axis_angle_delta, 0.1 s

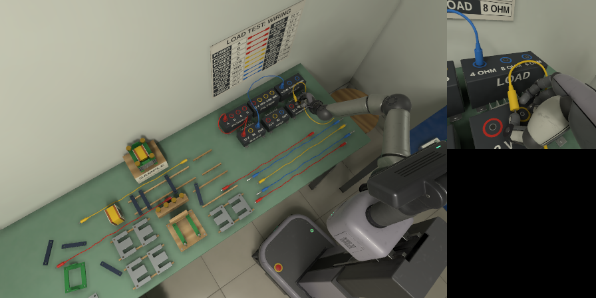R 562 -377 41, 57 28 -77, 46 -89 2, 9, tips 14 24 91, 15 55 92, 6 37 63, -8 34 56. Base. Camera 232 446 1329, 28 -28 -92, -69 -72 1

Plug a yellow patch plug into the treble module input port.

position: -0.6 -0.4 0.8; rotation: 0.79 -0.61 0.00 0.5; thumb: 0.0 0.0 0.0; index: -0.1 0.0 0.0; middle: 0.0 0.0 0.0; ring: 0.0 0.0 0.1
base: 0.0 0.0 0.0
